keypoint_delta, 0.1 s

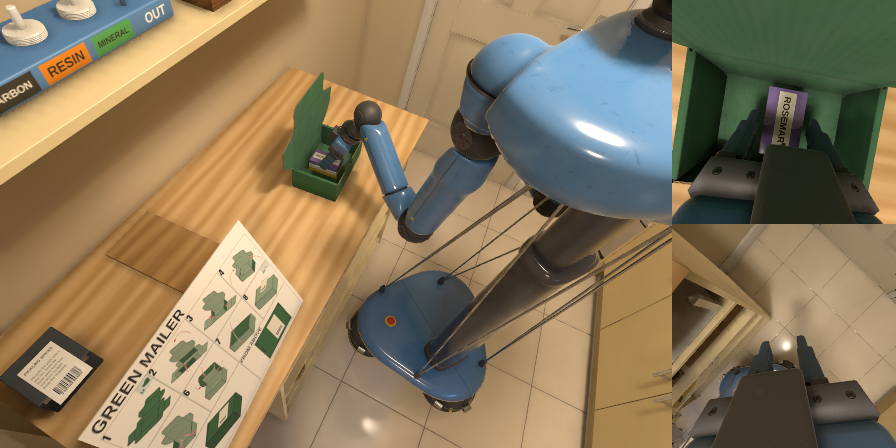R 607 898 1052, -18 91 38, 89 -1 45, 36. L 50 832 834, -41 90 16, 37 0 93, 68. Base. Camera 889, 7 82 57, 100 -9 0

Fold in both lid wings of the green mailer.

L500479500 B500500500
